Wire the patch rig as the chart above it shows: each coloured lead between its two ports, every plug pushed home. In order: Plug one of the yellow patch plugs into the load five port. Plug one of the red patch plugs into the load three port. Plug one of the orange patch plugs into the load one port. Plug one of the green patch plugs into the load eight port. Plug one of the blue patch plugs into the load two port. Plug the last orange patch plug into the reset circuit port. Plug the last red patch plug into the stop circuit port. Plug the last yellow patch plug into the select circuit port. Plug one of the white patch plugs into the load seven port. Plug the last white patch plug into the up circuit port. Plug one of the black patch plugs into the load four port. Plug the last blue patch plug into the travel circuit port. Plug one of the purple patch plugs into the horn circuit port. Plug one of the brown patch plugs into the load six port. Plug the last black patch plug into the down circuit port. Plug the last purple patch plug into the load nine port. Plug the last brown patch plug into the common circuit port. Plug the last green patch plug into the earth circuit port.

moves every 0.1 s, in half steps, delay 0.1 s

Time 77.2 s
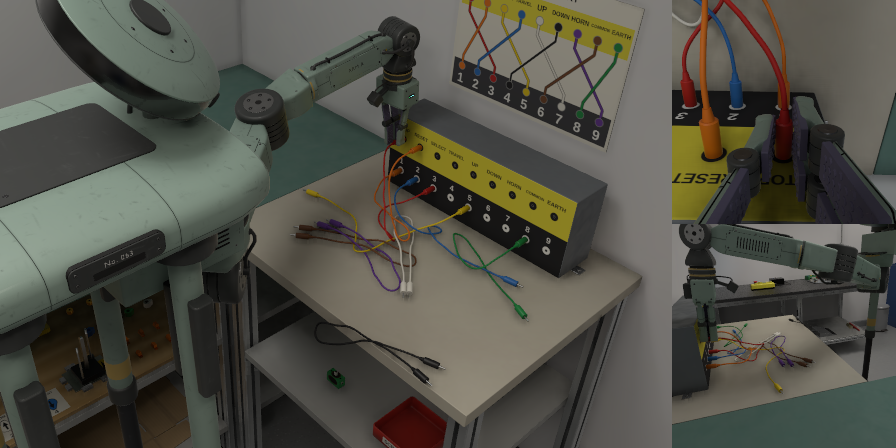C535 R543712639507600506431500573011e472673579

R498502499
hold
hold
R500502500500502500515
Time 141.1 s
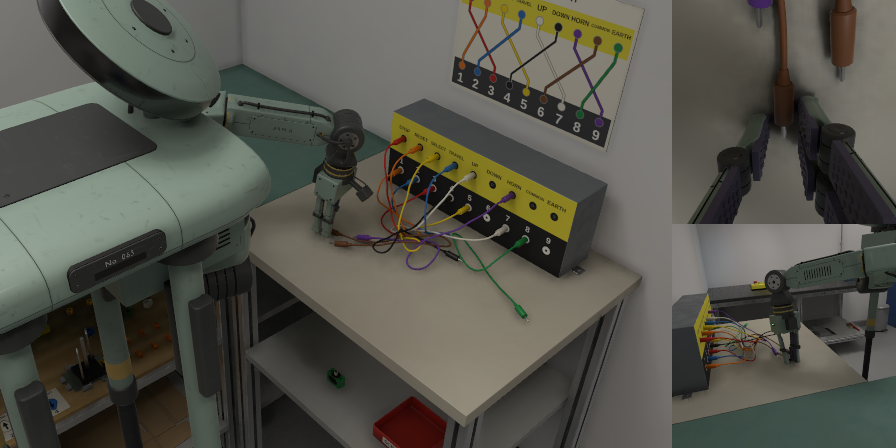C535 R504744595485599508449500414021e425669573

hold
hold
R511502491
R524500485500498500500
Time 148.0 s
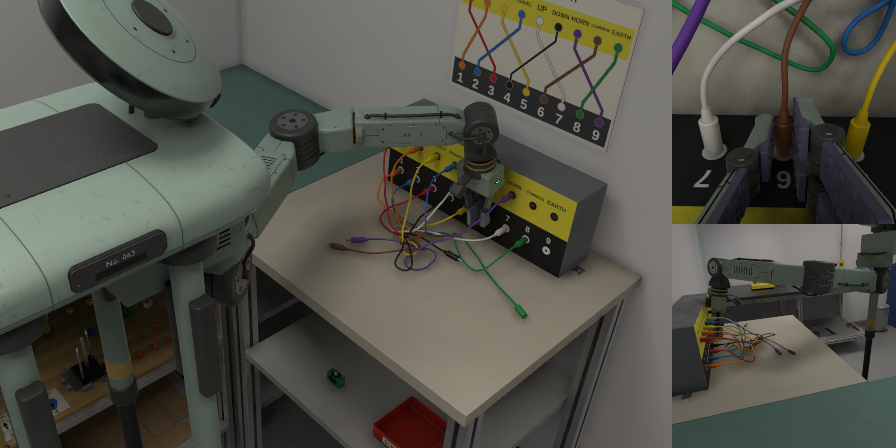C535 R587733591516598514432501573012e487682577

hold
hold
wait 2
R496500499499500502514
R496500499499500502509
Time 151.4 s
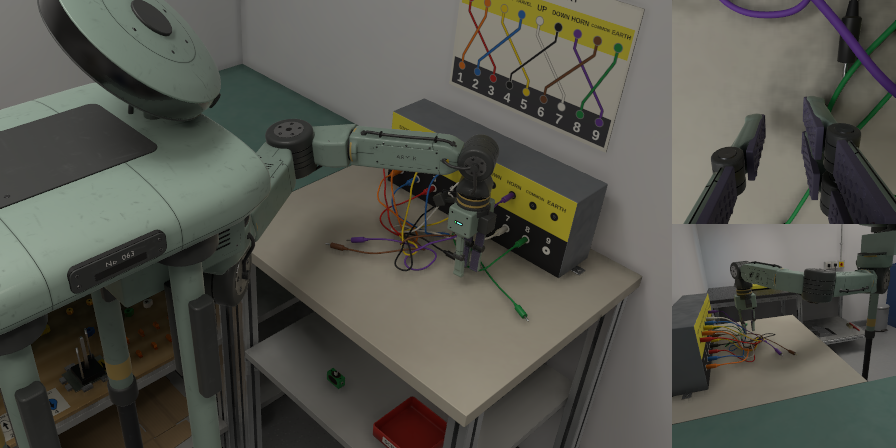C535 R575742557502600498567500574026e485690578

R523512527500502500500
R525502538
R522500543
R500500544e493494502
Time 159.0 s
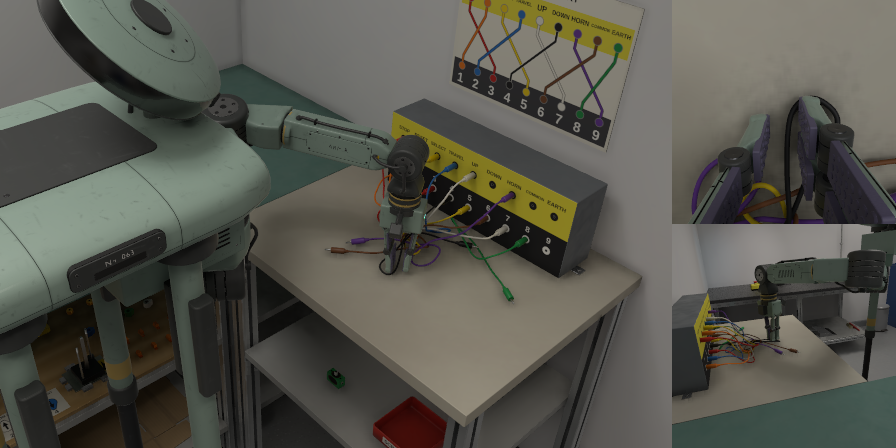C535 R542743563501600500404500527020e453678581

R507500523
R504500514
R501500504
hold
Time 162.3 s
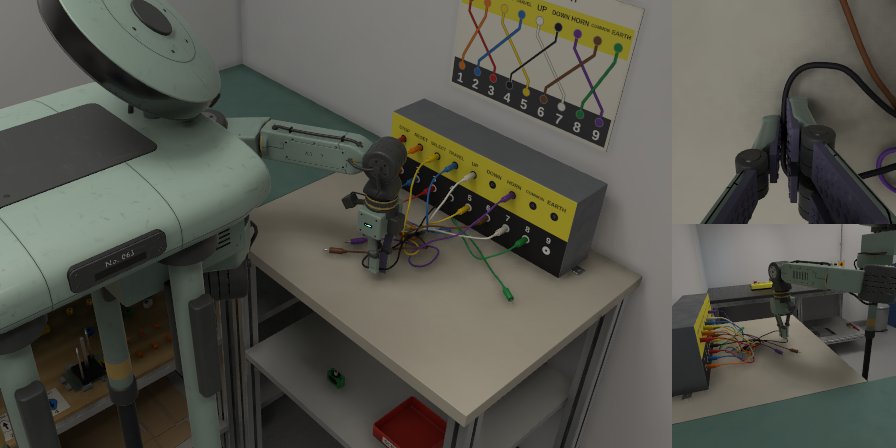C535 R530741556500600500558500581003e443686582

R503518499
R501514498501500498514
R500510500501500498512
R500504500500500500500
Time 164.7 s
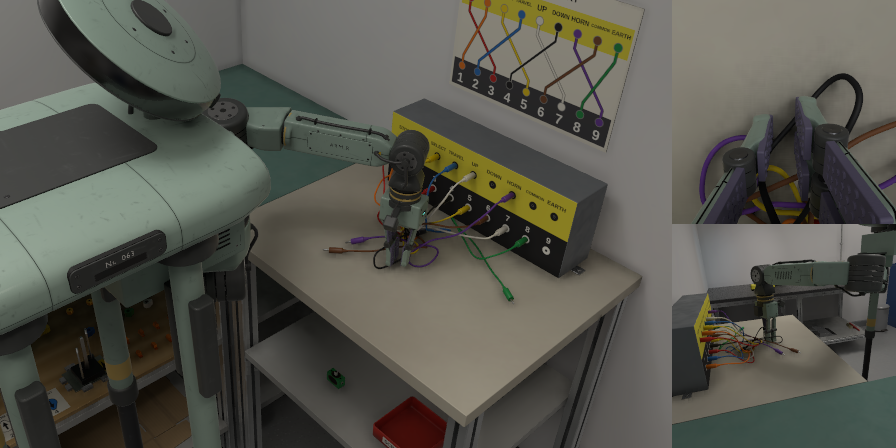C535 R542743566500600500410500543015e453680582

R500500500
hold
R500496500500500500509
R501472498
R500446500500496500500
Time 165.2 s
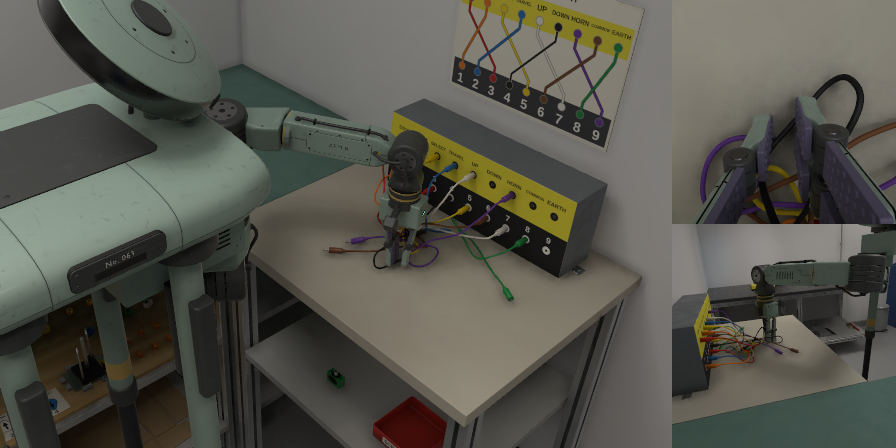C535 R542742566501600500410501543016e452680582

R506430508500476500500
R515432518499454502500e514452490
R527450532499444502500
R531472540500448500500
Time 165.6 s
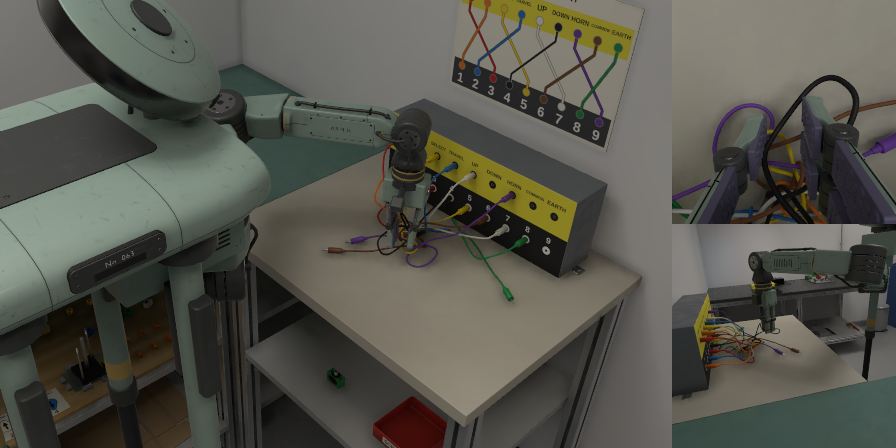C535 R543730568501600500404501527024e454673580

R522490528500466500500
R509496511
hold
hold
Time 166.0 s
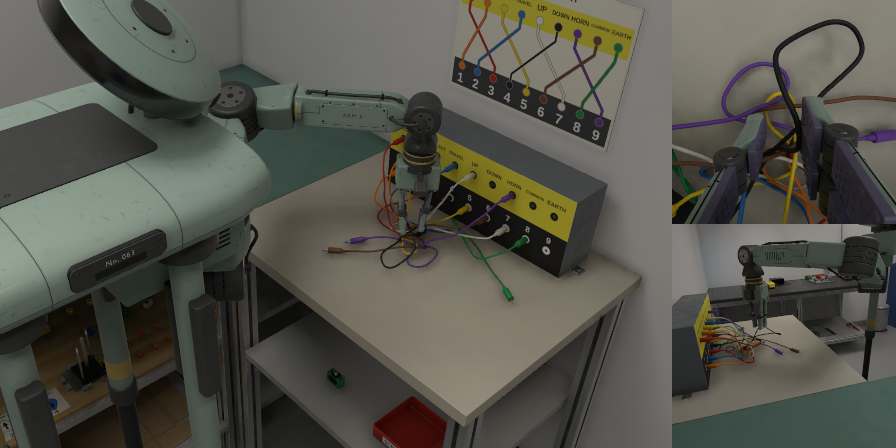C535 R548726573500600500400500502024e458670580

hold
hold
hold
R493502489500490500500
R489506482502480501500
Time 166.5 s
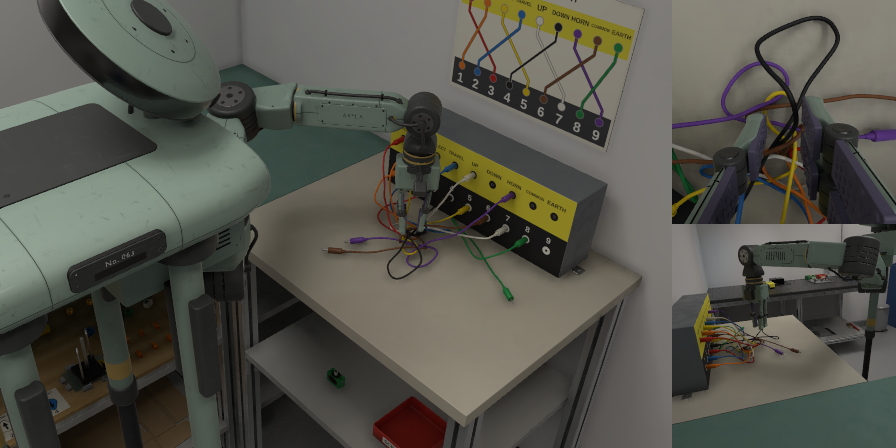C535 R548726573500600500400500502024e458670580

R492514487502484501500
R496522494
R498524499
R500520500
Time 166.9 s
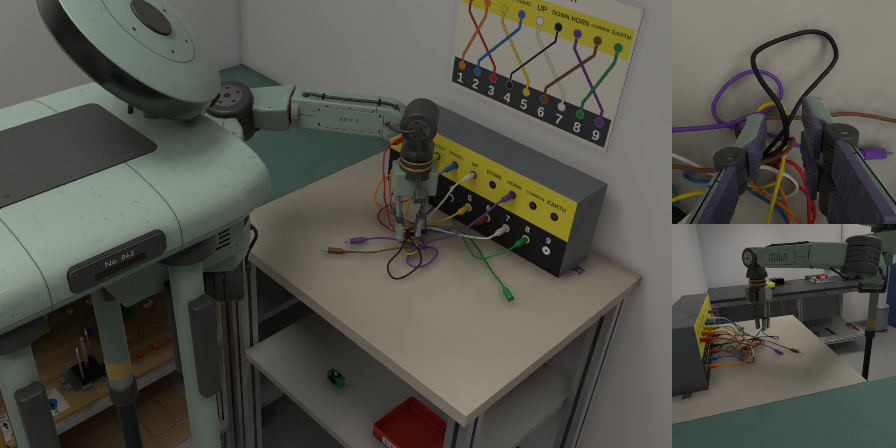C535 R546728571500600501400500492024e456670580

hold
hold
hold
R500500500500500500476
hold
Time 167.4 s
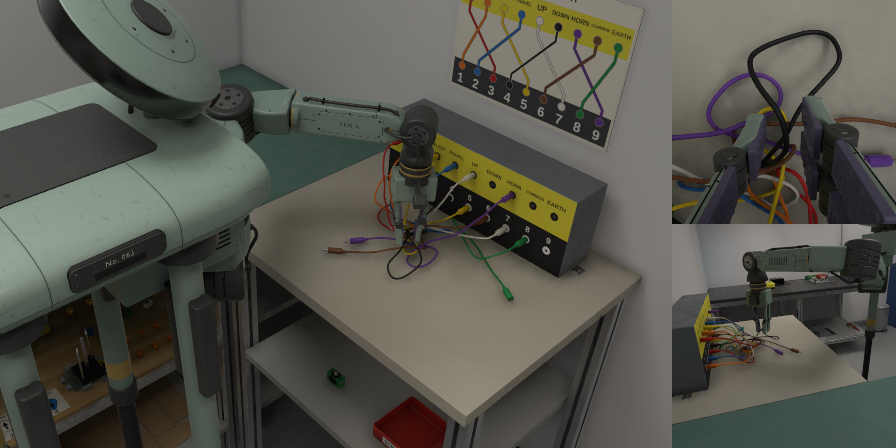C535 R546731571500600501400500493024e456672580

hold
hold
hold
hold
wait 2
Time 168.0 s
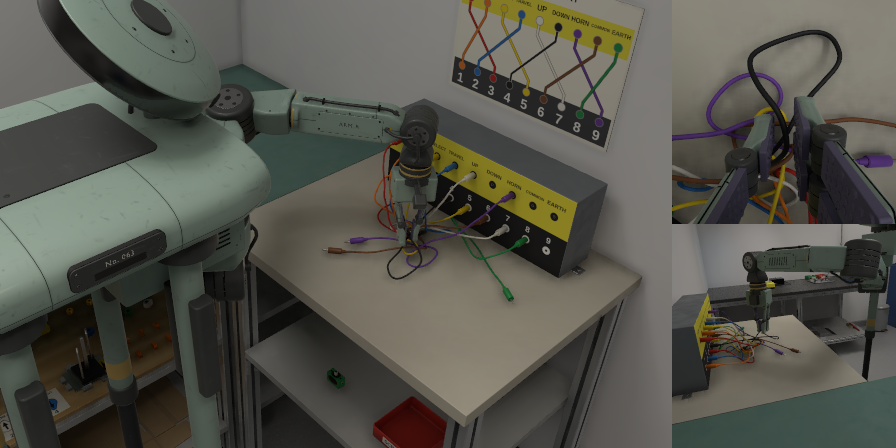C535 R546731571500600501400500493005e456672580

hold
hold
hold
hold
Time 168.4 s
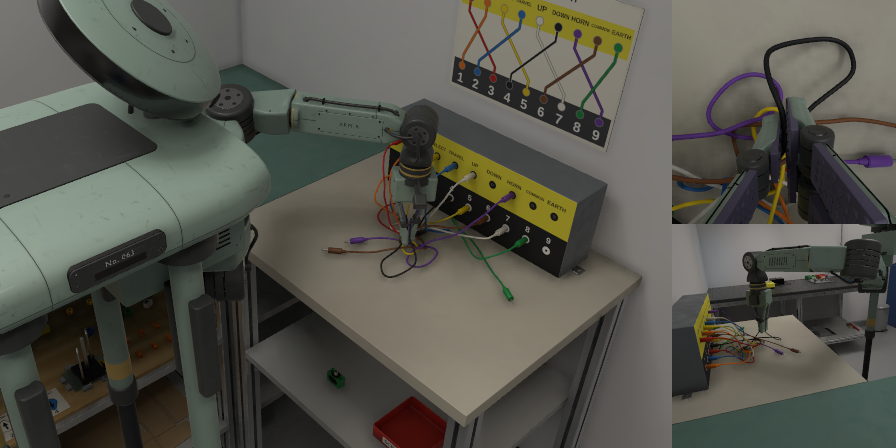C535 R546731571500600501400500493002e456672580

R496500494500508500500e490494499
R484498484500522500500
R477496475500538500500
R472496470500550500500
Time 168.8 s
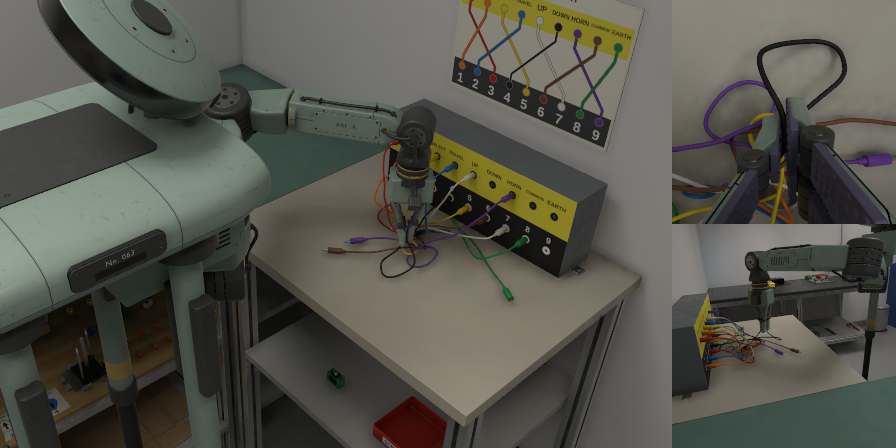C535 R544731569500600501400500503002e455671580

R472498470500556500500
R472498470499558502500e478510501
R471498472499554502500e479506499
R473496472499546502500e479504499
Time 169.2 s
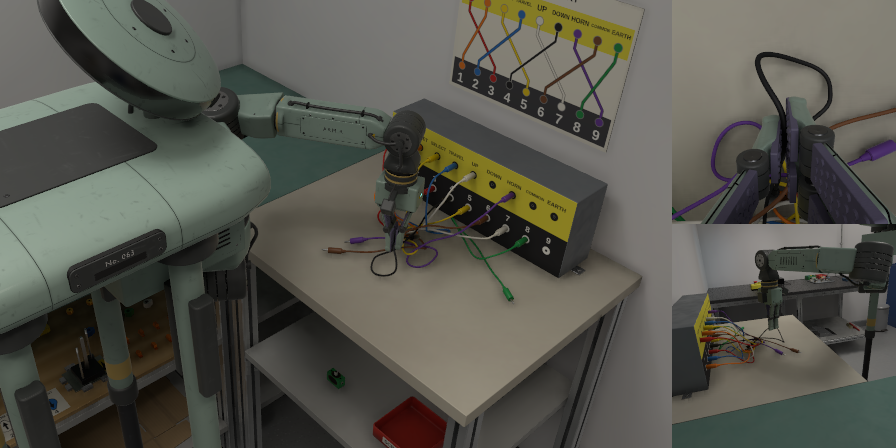C535 R538730562501600501409500542002e450673580

R480498479497532501500e485504499
Re494502500
hold
hold
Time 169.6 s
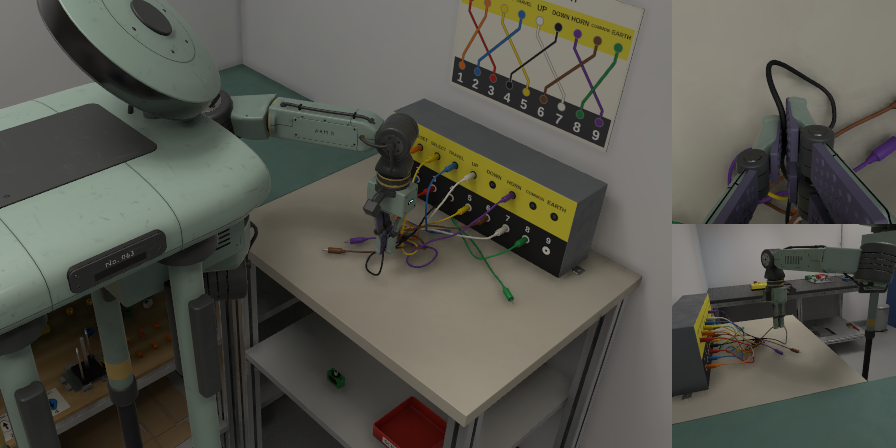C535 R535730559500600500419500558002e447674580

hold
R489498484500498500500
R477498467500494500500
R471496455503492499500
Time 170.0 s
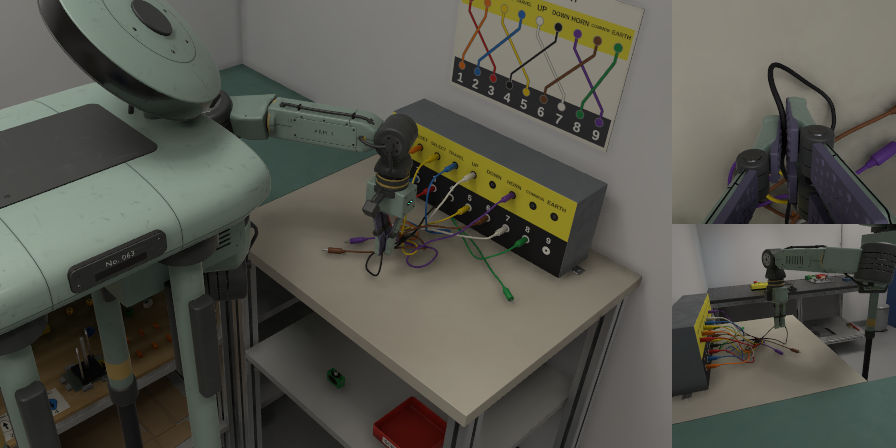C535 R533730556500600500418500557002e445674580

R474494451500490500500
R484492446497488501500
R499488447497488501500
R516486451500488500500
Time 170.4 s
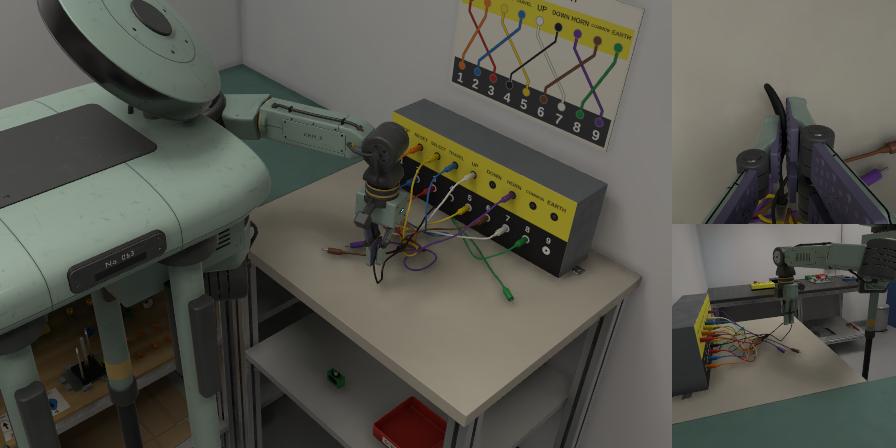C535 R529728547500600500414500551002e444672579

R530484455500488500500e547470497
R533484463500490500500
R532486468498494499500
R521492482
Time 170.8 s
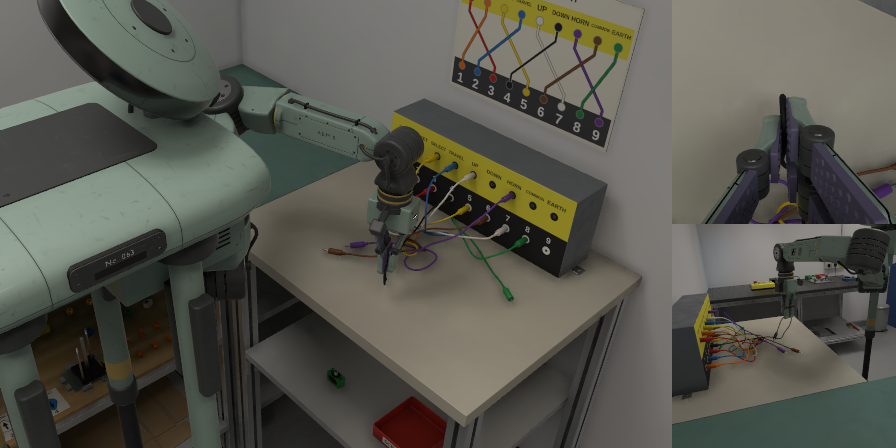C535 R535725538500600501410500544002e453666578

R508498494
hold
hold
hold
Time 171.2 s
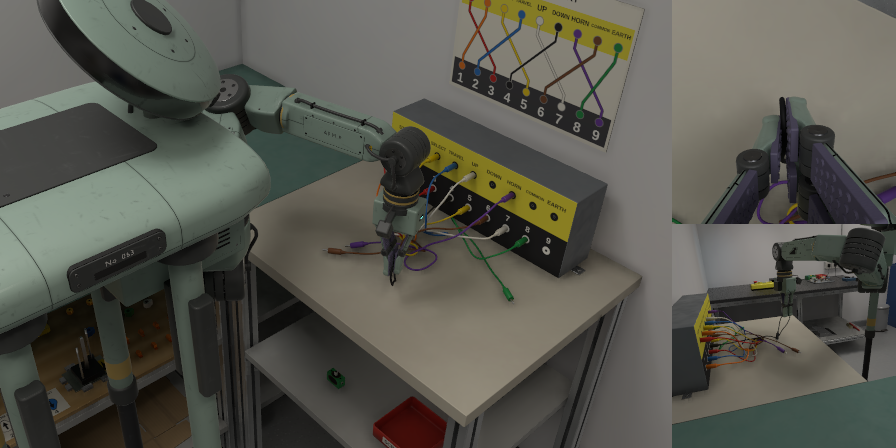C535 R536724536500600500410500544002e456666578

R516514495500474500500
R534528492500446500500e540506501
R543538491500424500500e552516502
R541544490500410500500
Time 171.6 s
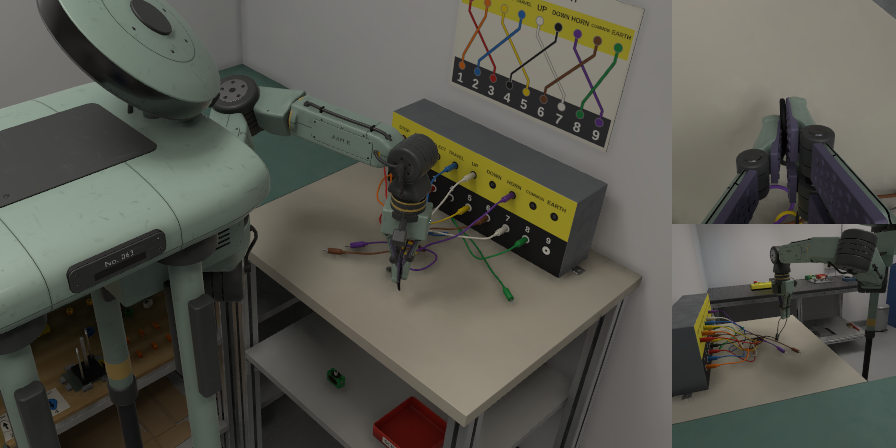C535 R542729535500600500401500512002e463667579

R539550492501404498500
R534554492501412498500
R529554495501438498500
R522548497501468498519
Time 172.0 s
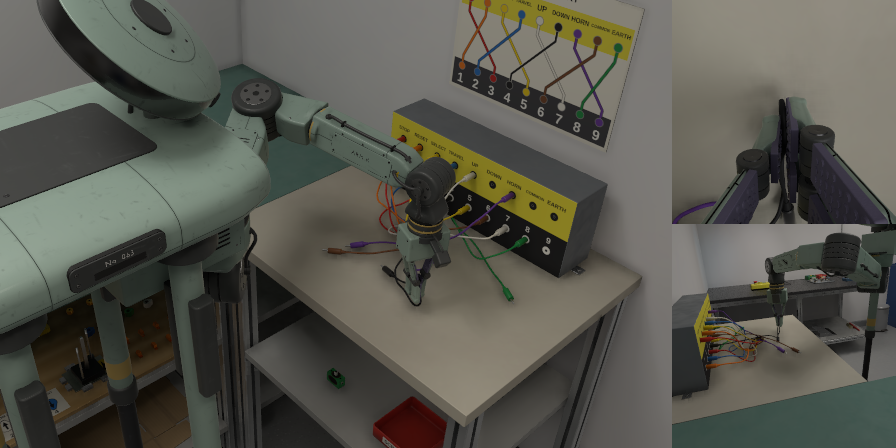C535 R549739533500600500410500457002e470667578

R511528499501488498500
hold
R497502501
hold
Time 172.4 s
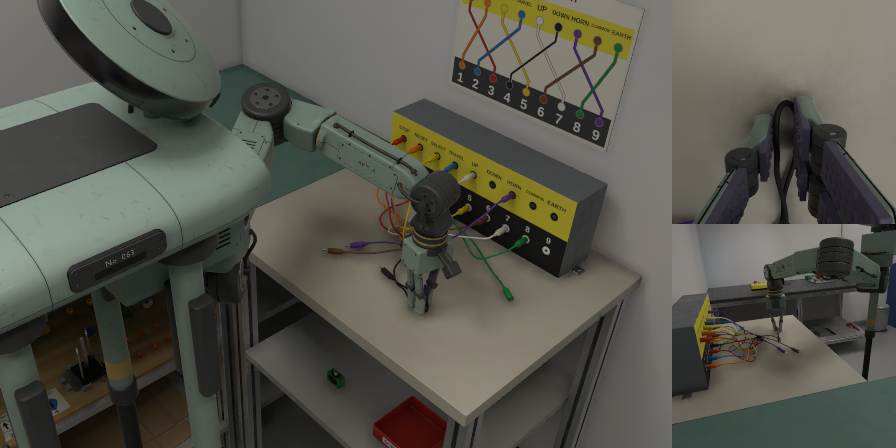C535 R551744533500600501414501449020e473669578

hold
R500498500
R500476500505500504500e508474490
R500452500510500508500e516458482
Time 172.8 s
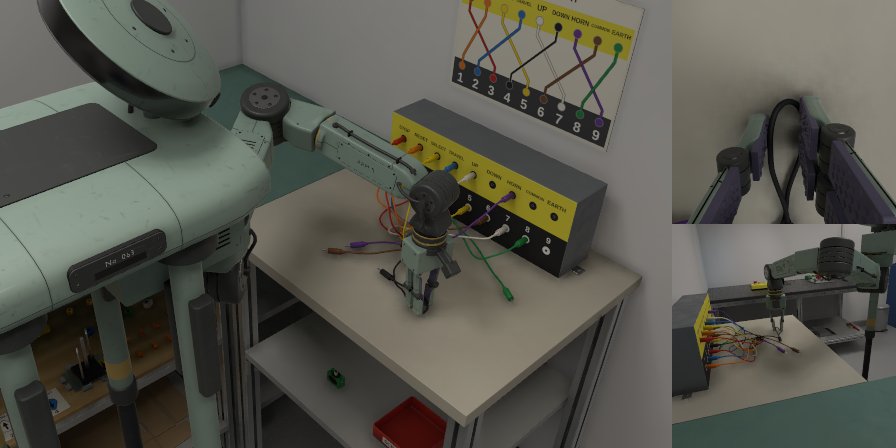C535 R551743533500600501414501449021e473669578

R500440500512500508500e520470485
R498446499511500506500e519496494
R500466500507500504500e513502498
R500488500e506502500
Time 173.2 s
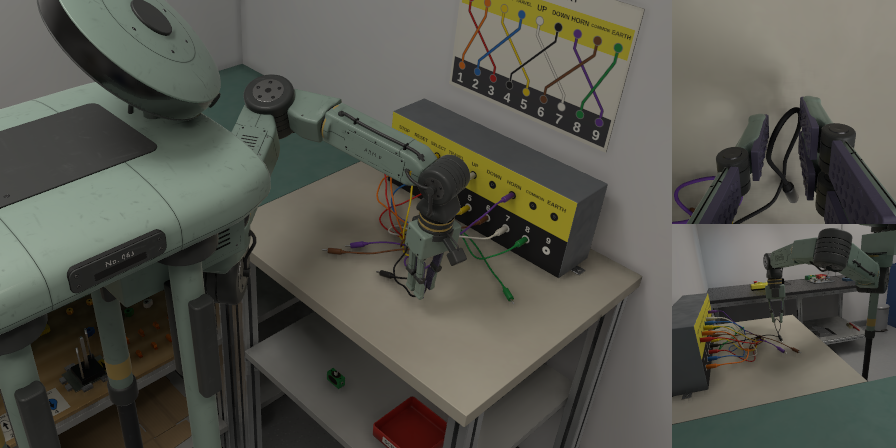C535 R551732533496600509414501449021e476664575

hold
hold
hold
R500500500
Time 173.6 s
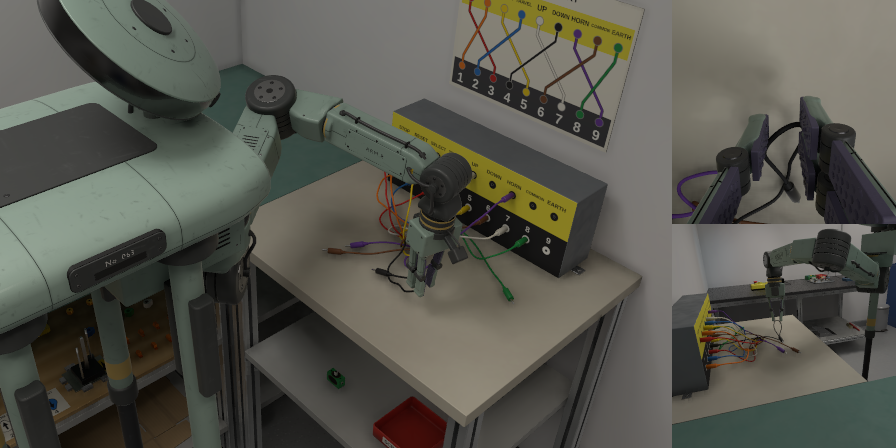C535 R551732533495599509414500449021e477664575

R496498505500498500500
R480492529502488501500
R460486556503474503500
R443480584505458504500
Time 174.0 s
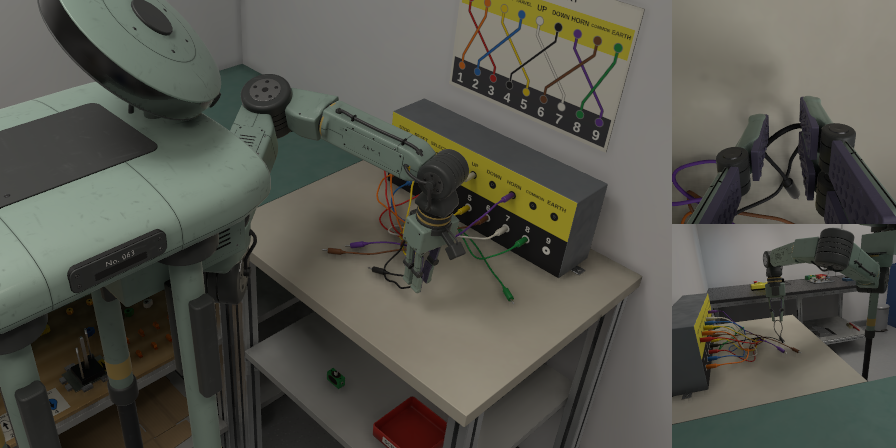C535 R547730539493599510419500442021e472663576

R432478598504446506500e414478499
R439486589504452506500e423480496
R453496565503466503500
R476502534503484503500
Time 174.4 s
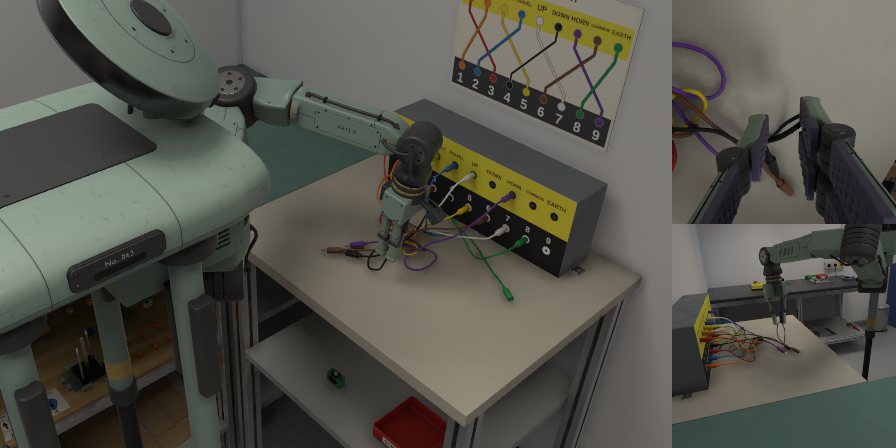C535 R536727555488599509439500420021e458661576

hold
R499500502
R500500500
R500498500500502500503
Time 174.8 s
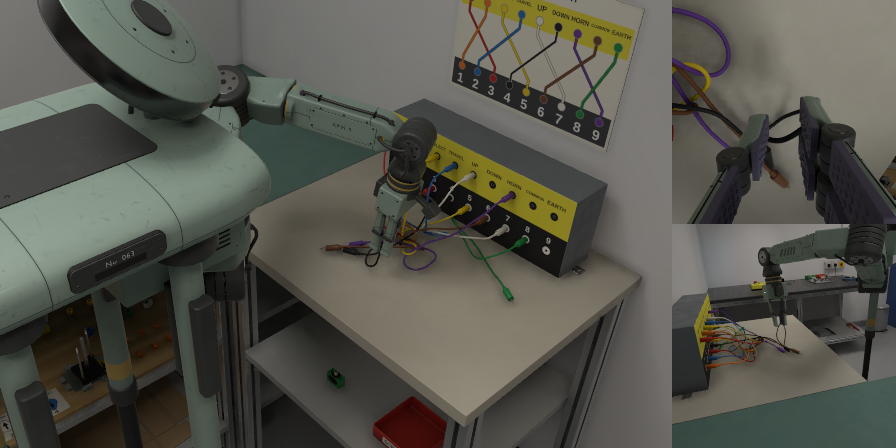C535 R534727558486599510443500418021e455660576

R497486503497516497500
R494476506496536494500
R489480509490560491500
R486490510487578489500e448544510
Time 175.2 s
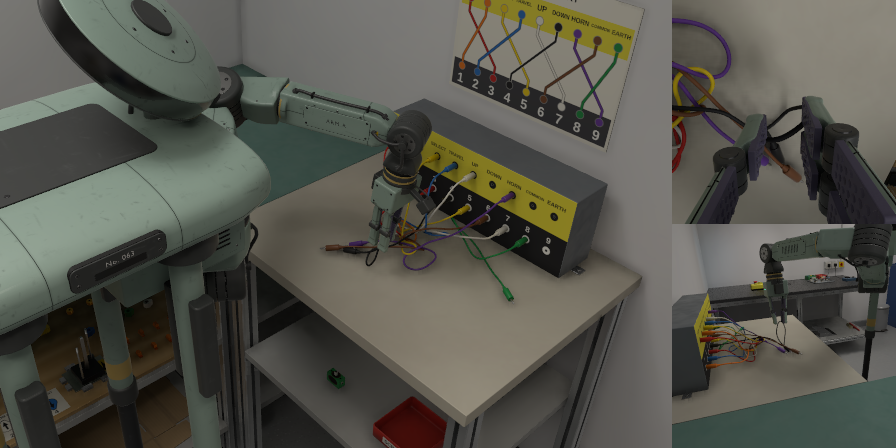C535 R533724559491599510429500429024e452661576

R484498511484584491500e450552511
R484498511485580493500e459552510
R487500506491552497500e479534506
R495500503
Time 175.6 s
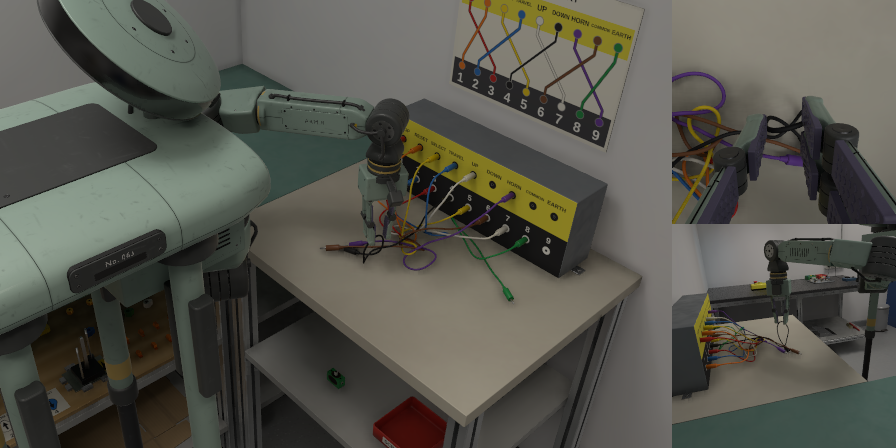C535 R529723561500600501402501478024e442671579

hold
R500500500500500500500
hold
hold
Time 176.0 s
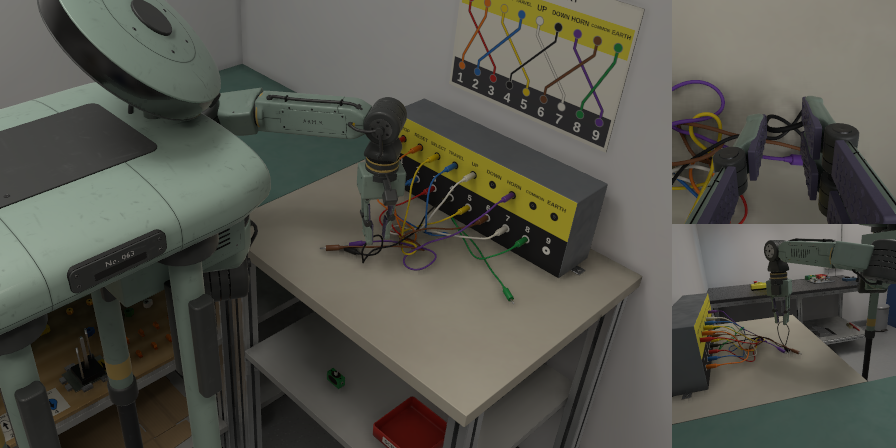C535 R529723561500600501402500482024e441673579

R500488500
R500478500500502500506
R500470500497508501500
R500472500497520501500
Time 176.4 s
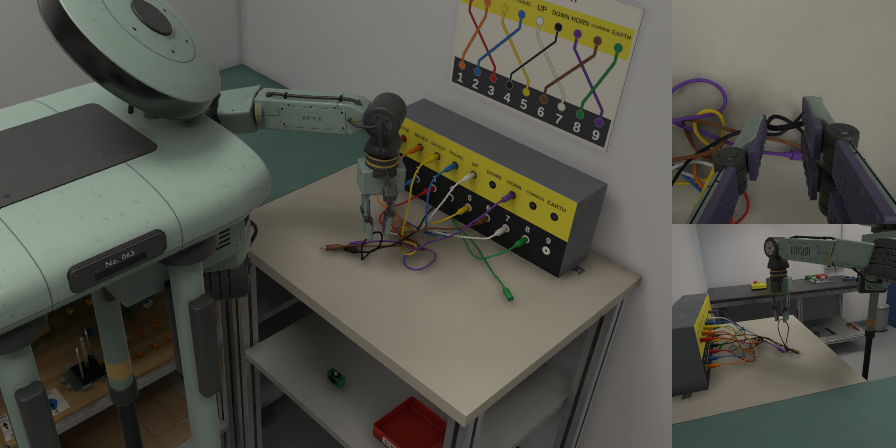C535 R529720561500600500401501483026e441672579

R501480503500552500500
R501492503500586500500e504502501
R499498502500604500500e503496499
R499498502500606500500e500500500
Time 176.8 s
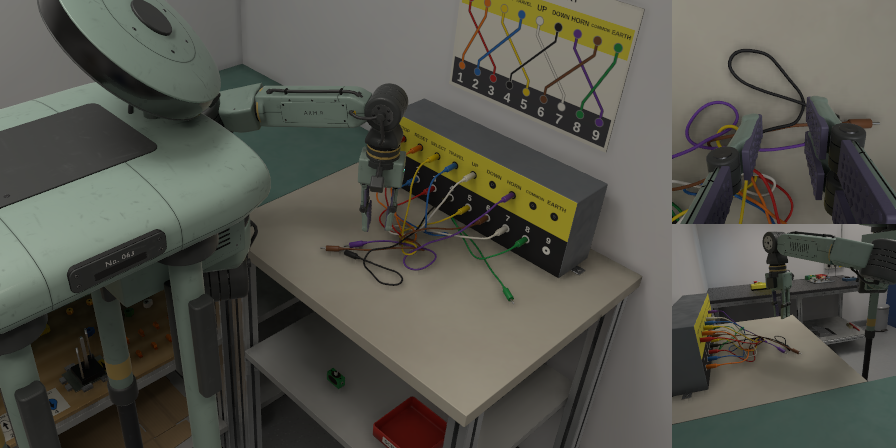C535 R529717562500600500404500527030e442673579

R500498500500604500500e498496499
R501498503500598500500e502502501
R499498502500562500500
R500500500500526500500
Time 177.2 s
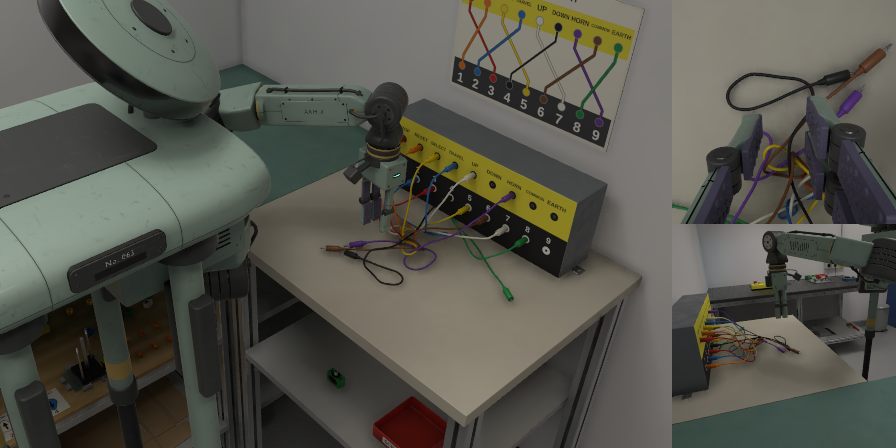C535 R529716562500600500447500585030e442673579

hold
hold
R491510510503462499491
R481518519504426495500e464484488
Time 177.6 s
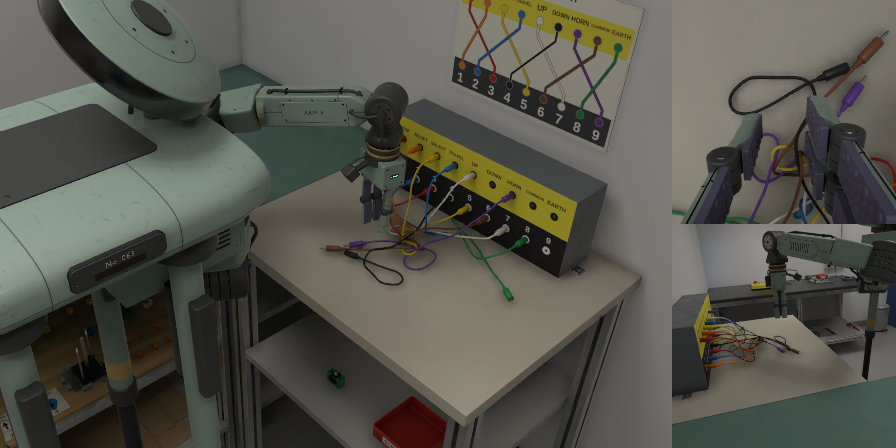C535 R529716562500600500448500585030e442674579

R479518520506408494500e459476484
R480516516506408496500e468470483
R482514515507408498500
R482514517507406498500
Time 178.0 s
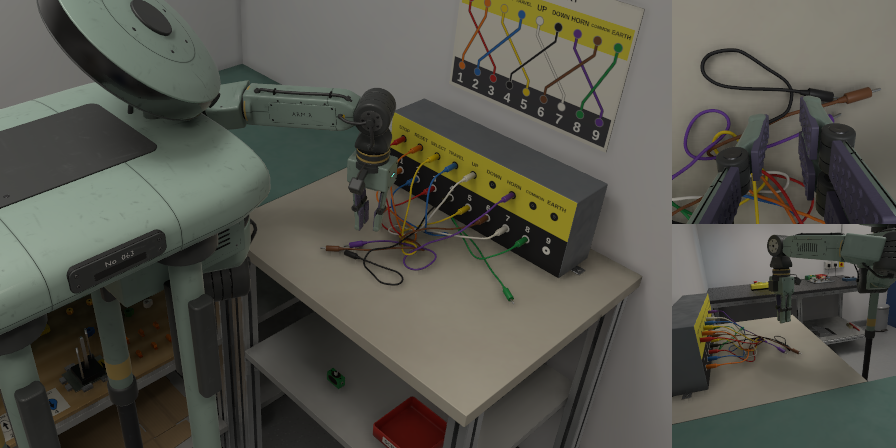C535 R524721567501600506404500528021e434668576

R482514515509408499500
R482514515508408501500e499492497
R482514515508408503500e506498502
R482518515507408504500e509486497
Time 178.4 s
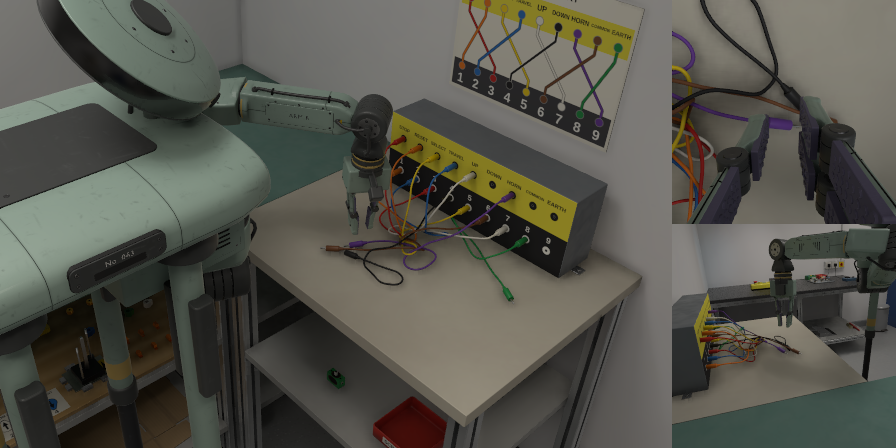C535 R521723569497599510405500470021e433664574

R482522515507410504500e511476493
R484524511507416504500e510480495
R489516507503448503500e507488498
hold
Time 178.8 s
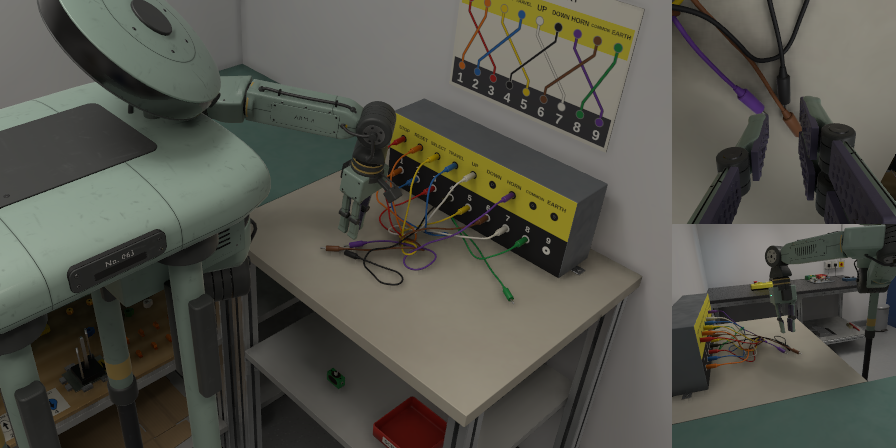C535 R518728572487599510439500420021e435661574

hold
hold
R509526492494502492500
R518550485490504484500
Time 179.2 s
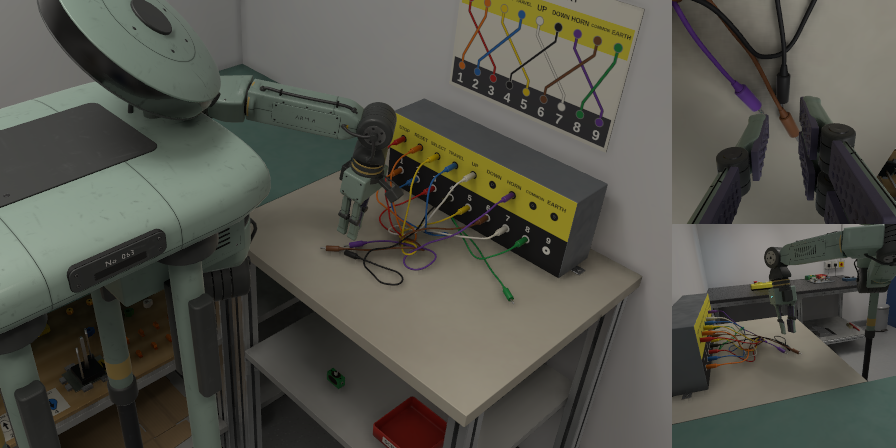C535 R518728572487599509442500419021e436661574

R515562486490504484500
R509556490494502487500
R504542495
R501528498497500497500e497510501
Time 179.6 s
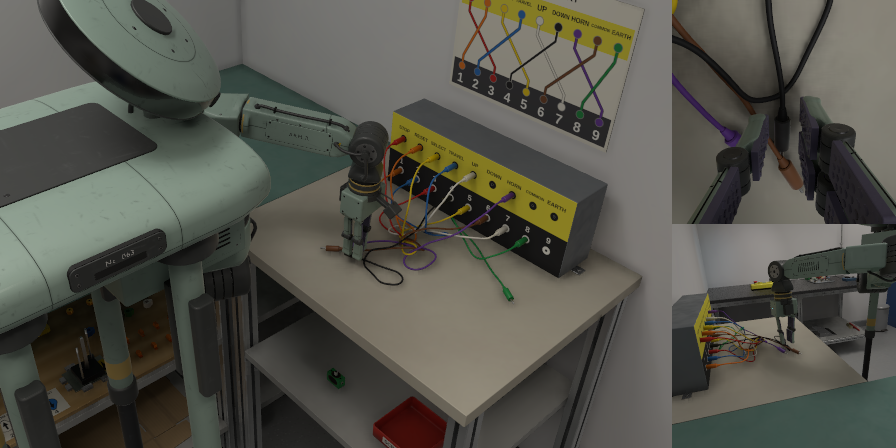C535 R520740570497600503440501420021e433670576

R500516500e500502500
R497508501500500500500e500504500
R494504504e492504499
R491500508
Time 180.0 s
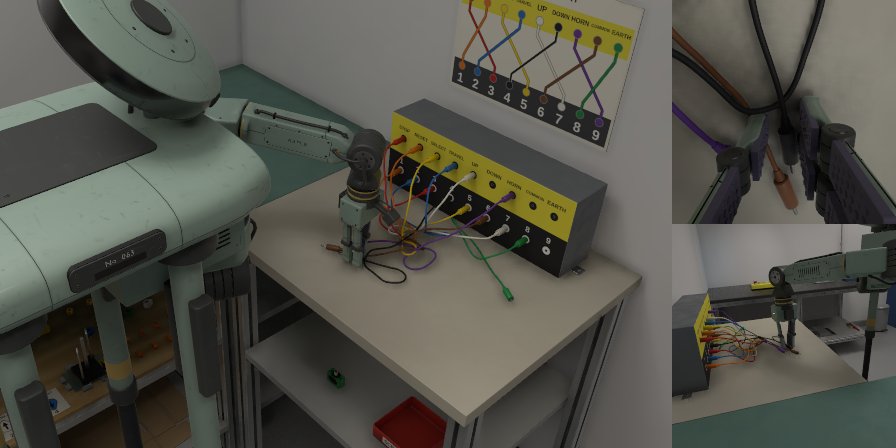C535 R520744570497600502440500420021e432672577

R492500506
hold
R500502500
R500502500500500500479
